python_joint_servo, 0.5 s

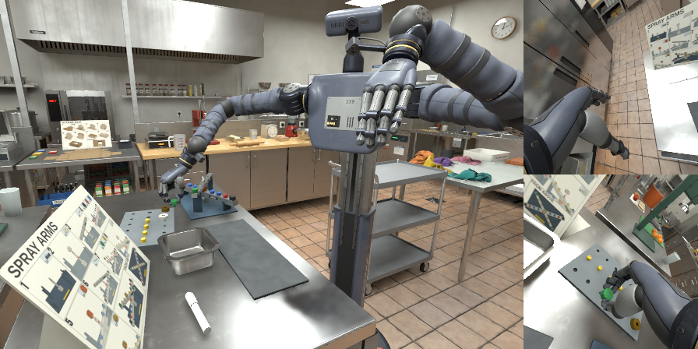R joints 55 81 -82 103 39 -47 72, 495 -480 1022, 0 0 -100, 90 -43 0, 16, tips 14 29 124, 25 60 126, 6 60 125, -10 42 56, -22 41 51. L joints 81 49 -53 107 63 -97 47, 563 237 1328, 0 0 -100, -100 0 0, 96, tips 15 12 123, 21 -106 124, 4 -106 125, -13 -107 122, -28 -104 102. Torso joints 888. Base. Camera 1100 383 1392, -77 -58 -26, -60 80 1
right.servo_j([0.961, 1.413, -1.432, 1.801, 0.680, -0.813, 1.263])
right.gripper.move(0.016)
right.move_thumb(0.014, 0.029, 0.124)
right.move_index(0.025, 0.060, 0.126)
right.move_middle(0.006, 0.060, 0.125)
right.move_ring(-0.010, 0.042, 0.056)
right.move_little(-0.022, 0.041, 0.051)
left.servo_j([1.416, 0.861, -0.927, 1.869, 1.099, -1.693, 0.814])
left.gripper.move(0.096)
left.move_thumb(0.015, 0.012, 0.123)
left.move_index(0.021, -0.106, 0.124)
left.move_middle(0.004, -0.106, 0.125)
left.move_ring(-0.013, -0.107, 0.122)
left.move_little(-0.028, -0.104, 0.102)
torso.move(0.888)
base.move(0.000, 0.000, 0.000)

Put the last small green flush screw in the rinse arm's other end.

right.servo_j([0.980, 1.786, -1.448, 2.035, 0.796, -0.743, 1.203])
right.gripper.move(0.002)
right.move_thumb(0.017, 0.047, 0.119)
right.move_index(0.022, 0.048, 0.122)
right.move_middle(0.005, 0.052, 0.122)
right.move_little(-0.022, 0.042, 0.051)
left.servo_j([1.422, 0.858, -0.926, 1.864, 1.101, -1.698, 0.812])
torso.move(0.885)
